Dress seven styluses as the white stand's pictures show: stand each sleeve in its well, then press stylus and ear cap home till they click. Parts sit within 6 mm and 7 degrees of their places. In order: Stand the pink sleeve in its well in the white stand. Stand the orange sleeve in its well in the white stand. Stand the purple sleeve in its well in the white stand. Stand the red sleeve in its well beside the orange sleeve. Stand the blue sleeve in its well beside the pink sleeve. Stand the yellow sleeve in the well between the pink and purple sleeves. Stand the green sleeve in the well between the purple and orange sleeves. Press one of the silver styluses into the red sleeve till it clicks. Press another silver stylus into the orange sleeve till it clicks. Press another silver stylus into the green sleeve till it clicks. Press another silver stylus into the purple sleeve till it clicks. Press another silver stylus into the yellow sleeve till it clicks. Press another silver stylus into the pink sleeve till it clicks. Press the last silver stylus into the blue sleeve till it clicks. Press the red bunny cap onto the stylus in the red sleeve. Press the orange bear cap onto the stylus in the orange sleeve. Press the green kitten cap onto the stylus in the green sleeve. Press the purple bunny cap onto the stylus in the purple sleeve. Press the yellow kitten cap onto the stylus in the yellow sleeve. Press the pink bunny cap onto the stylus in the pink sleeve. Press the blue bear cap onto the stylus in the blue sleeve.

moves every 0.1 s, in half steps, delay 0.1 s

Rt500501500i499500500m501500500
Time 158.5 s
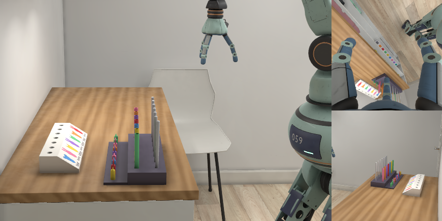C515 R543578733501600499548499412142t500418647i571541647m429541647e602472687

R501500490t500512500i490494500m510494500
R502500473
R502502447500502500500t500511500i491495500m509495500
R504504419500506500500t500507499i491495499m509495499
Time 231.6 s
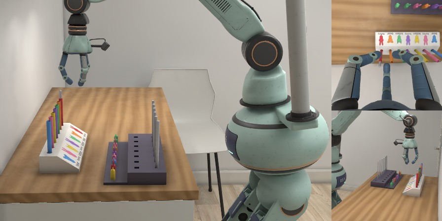C515 R433588662499600497458497409030t500477646i520512647m480511646e513490665

R598500467502500498500
R600500465
R600498463502502498500
R598498465
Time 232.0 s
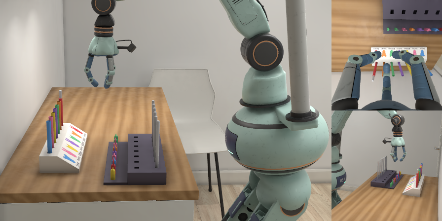C515 R455587655499600498457498410030t500477646i520512647m480511646e529478662

R598498467502500498500
R596498466
R596498466
R592500468502500498500
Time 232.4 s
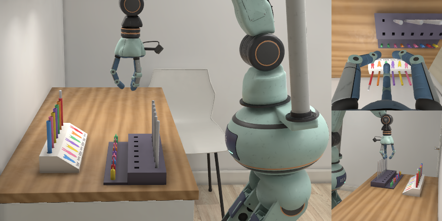C515 R477587648499600500457499410030t500477646i520512647m480511646e545471662

R579506472
R562512479
R534516487
R515518494
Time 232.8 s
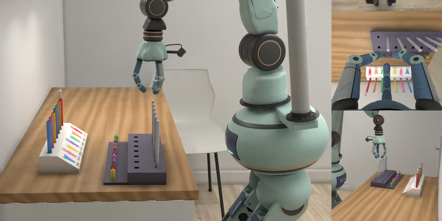C515 R491589643499600501457500410030t500477646i520512647m480511646e553469662

R504512497
hold
hold
hold
hold
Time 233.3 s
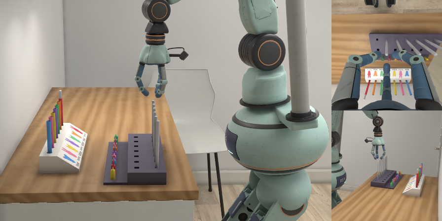C515 R491591643500600500457500410030t500477646i520512647m480511646e552469662

R498518502t500505500i496497500m504498500
R498536502
R496542501t500505500i496497500m504498500
R498538500t500505500i495498500m504497500
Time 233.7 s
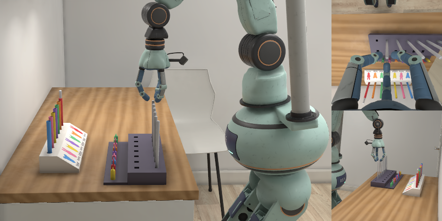C515 R491597643500600500457500410021t500482646i516509647m484510646e547471661

R500528500t500505500i495498500m504498500
R500516500t500505500i495498500m504497500
Rt500505500i495497500m504498500
Rt500505500i495497500m504497500
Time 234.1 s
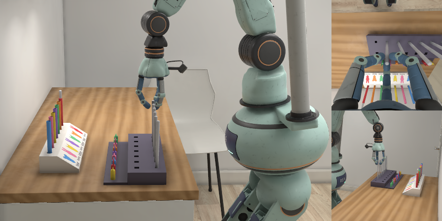C515 R491601643500600500457500410011t500488647i511507647m488507647e544472660

Rt500505500i495497500m504498500
R500498500t500501500i499499500m505497500
R500486500t500503498i495497497m504498498
R500472500t500509495i488492492m511493493
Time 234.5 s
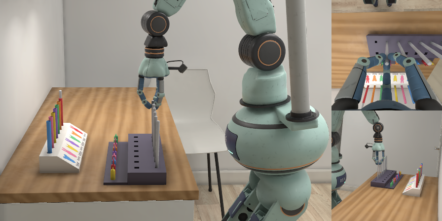C515 R490600643500600500457500410006t500489647i510506648m490505648e545471660

R500454500t500515492i481489487m517490488
R496442501t500512494i485491490m514493491
R473434506m513493492
R447438510
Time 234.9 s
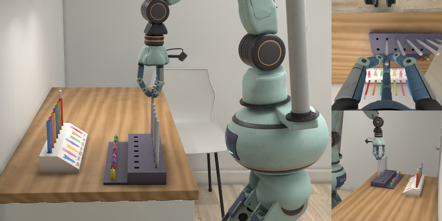C515 R488588644500600500457500410003t500491646i508505647m491505646e552469662

R423452513t500512493i484490489m515492490
R409464515t500514492i482489487m517491488
R406470518t500515491i480488486m519490487
R404472518
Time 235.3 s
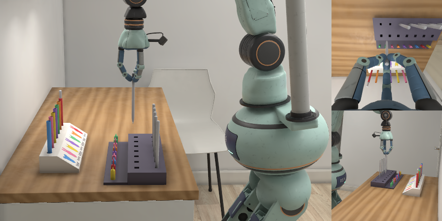C515 R469579647500600500457500410003t500491646i508505646m491505646e543472661

R406472518t500514492i482489488m516491489
R406472518t500515491i480488486m518490487
R404470518
R404470518
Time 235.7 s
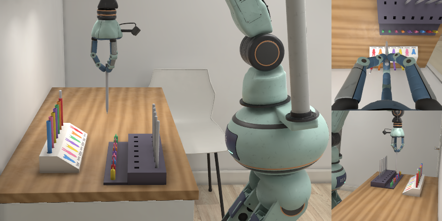C515 R448572651501600500457500410003t500491646i508505646m491505646e529479661

R405470516500498502500
R405472516
R405472516
R410474517
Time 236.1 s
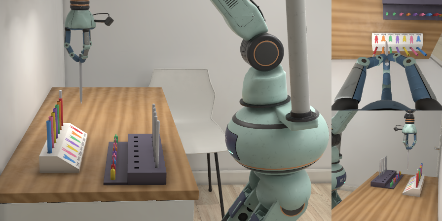C515 R427566654501600500458500409003t500491646i508505646m491505646e513490661

R421482516
R435490512
R454496507
R472498504
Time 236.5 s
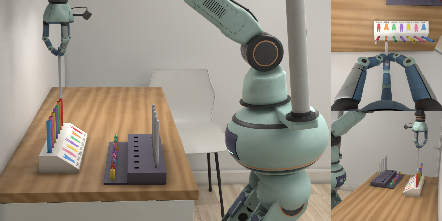C515 R413563657500600500458500409003t500491646i508505646m491505646e500505662

R488498502t500512493i483489488m516492490
Rt500510495i486490491m513494493
hold
hold
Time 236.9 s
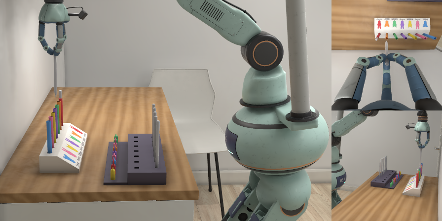C515 R411563657500600500458500409003t500491646i508505647m491505646e498507662

Rm513494492
hold
hold
R506504501498500498500
R510510503
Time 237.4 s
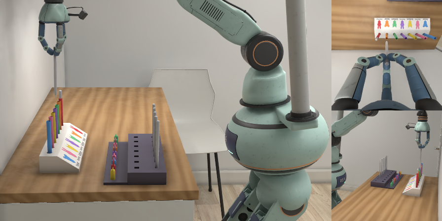C515 R412563657500600500458500409003t500491646i509505647m491505646e498506662

R508512503
R504514501
R500520502
R500526500
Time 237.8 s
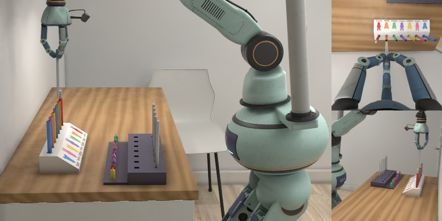C515 R413566657500600499458499409003t500491646i509505647m491505646e500504663

R500542500
R500558500
R500572500
R500580500
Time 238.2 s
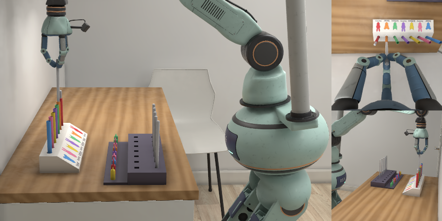C515 R413575657501600499458499409003t500491646i509505647m491505646e499505662

R500584500
R500580500t500512494i485490490m514494492
R500570500t500511494i486490491m513494492
R500556500
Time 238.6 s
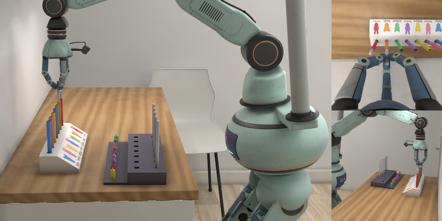C515 R413593657501600499458500409003t500491646i509505647m491505646e497508662

R500538500
R500524500
R500516500
R502520500t501512493i484489489m515493491
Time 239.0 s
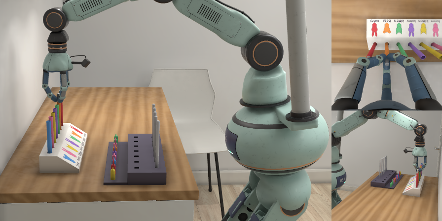C515 R413601657500600499458499409003t500491646i509505647m491505646e495511662

R500520500t501513493i482488488m517492490
Rt500515492i480488486m519489488
hold
R502518500500500498500
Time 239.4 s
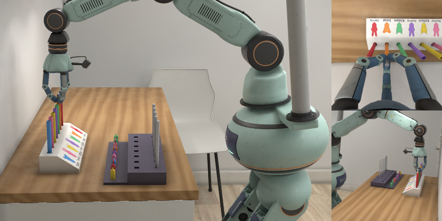C515 R413602657500600499458499409002t500492646i508505646m491505645e495511662

hold
R500516500t500511494i485491490m514492491
R500510500t500504498i495497497m505497497
R500500500t500499500i501500500m499500500
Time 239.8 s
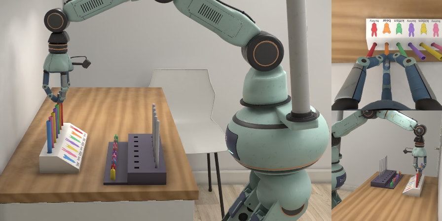C515 R413601657500600499458499409003t500492646i508505646m491505645e495511662

R500490500t500497500i503501500m497502500
R500480500t500495500i504502500m496502500
R500464500t500487500i511506500m489507500
R504454499m491506501
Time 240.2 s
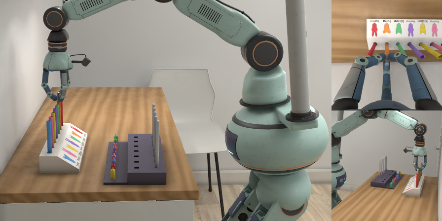C515 R413598657500600499458499409011t500487646i512506646m488506645e496509662

R525452492i507504500m494504501
R552454482
R577470475
R590488469
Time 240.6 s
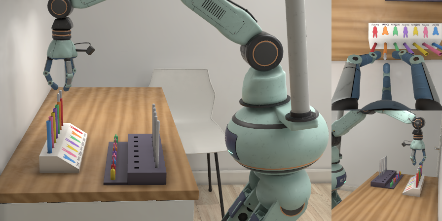C515 R419589656500600499458499409030t500477646i520511646m480511646e502501662

R596498466
R598498465
R598498467
R596498468
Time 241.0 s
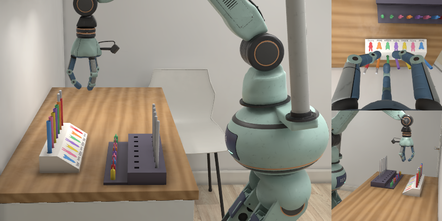C515 R443588648500600499458499409030t500477646i520511646m480511646e521484659

R596498468
R598498465500502498500
R598498465
R596498468
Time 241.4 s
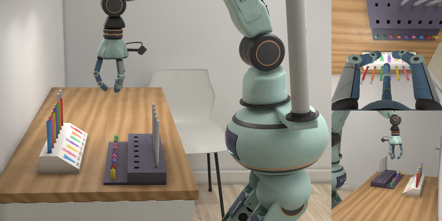C515 R464587641500600499457499410030t500477646i520511646m480511646e536475658

R596500468502500500500
R592500468
R577506475500500498500
R558512479
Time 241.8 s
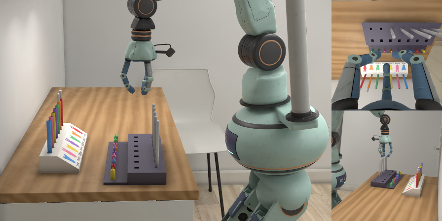C515 R485587634499600501457500410030t500477646i520511646m480511646e549470660

R534516487
R515518494
hold
R500504500
